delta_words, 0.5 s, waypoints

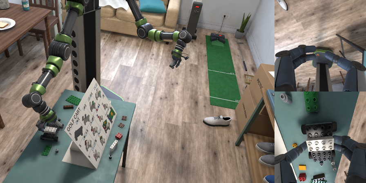R -385 1098 900, -2 100 0, -100 -2 8, 57, tips 0 -37 137, 12 37 137, -12 37 137. L 368 972 1452, 0 100 0, -58 0 -82, 20, tips 0 19 129, 12 -18 131, -12 -18 131. Base. Camera 1142, 7 64 76, 99 -10 0

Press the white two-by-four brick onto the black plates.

R right 1 down 14 away 4 tipaway 0 close 15t500527490i500479496m500479496 L near 1 tipaway 0 open 1t500500500i500500500m500500500 B500500500
